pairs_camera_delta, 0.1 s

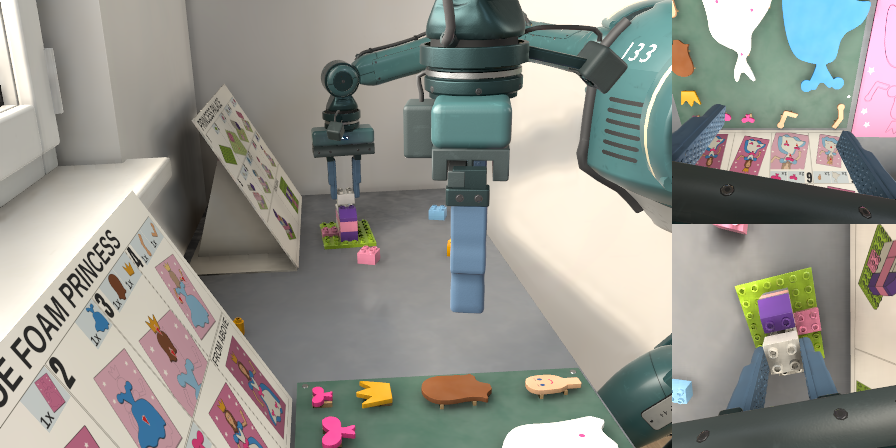R 17 -61 1326, 5 94 33, -99 7 -7, 31. L 96 25 509, 4 95 32, -19 33 -93, 110. Base. Camera 461, -4 -95 -32

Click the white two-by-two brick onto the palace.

R: position x=+0 y=+7 z=+2 grip=-31 | L: position x=+0 y=+0 z=+0 | base forward=+0 left=+0 turn_left=+0.0
